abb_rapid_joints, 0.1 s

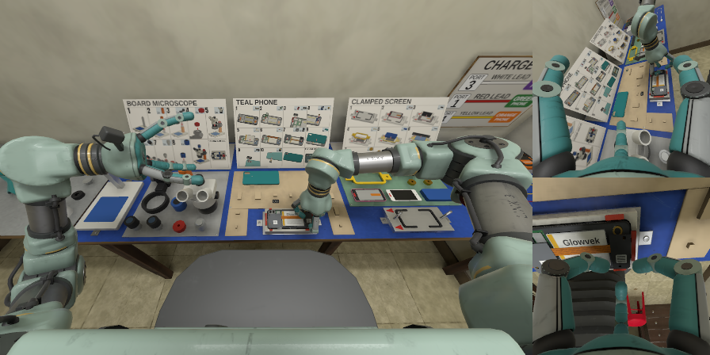R joints 85 36 -104 118 -124 94 -3, 386 -147 51, -12 -1 -99, -54 -84 7, 34, tips 0 -25 132, 21 13 133, -21 12 132. L joints 26 41 10 133 -106 91 -129, 404 169 331, 36 -90 -26, -92 -38 3, 142, tips 0 82 147, 71 -41 147, -71 -41 147. Torso joints 331. Base. Head 0 49. Camera 103 1 599, 66 0 -75, 0 -100 0
T_ROB_R: MoveAbsJ [84.8,36.3,-104.0,118.0,-123.7,93.9,-2.8], vmax, fine, tool0;
T_ROB_R: g_MoveTo 33.7;
T_ROB_R: Set_thumb [0.0,-25.4,132.5];
T_ROB_R: Set_index [21.4,12.8,132.6];
T_ROB_R: Set_middle [-20.9,12.1,132.1];
T_ROB_L: MoveAbsJ [25.8,41.2,10.3,133.4,-105.9,90.9,-128.7], vmax, fine, tool0;
T_ROB_L: g_MoveTo 142.1;
T_ROB_L: Set_thumb [0.0,82.0,146.6];
T_ROB_L: Set_index [71.1,-41.0,146.5];
T_ROB_L: Set_middle [-71.1,-41.1,146.5];
Set_torso [331.5];
Set_base [0.0,0.0,0.0];
Set_head [-0.1,48.7];

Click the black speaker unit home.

T_ROB_R: MoveAbsJ [85.1,36.2,-103.9,117.9,-123.4,94.2,-3.0], vmax, fine, tool0;
T_ROB_R: g_MoveTo 34.1;
T_ROB_R: Set_index [21.2,12.8,132.7];
T_ROB_R: Set_middle [-20.5,12.1,131.9];
Set_base [0.2,0.0,0.0];
Set_head [-0.2,48.6];
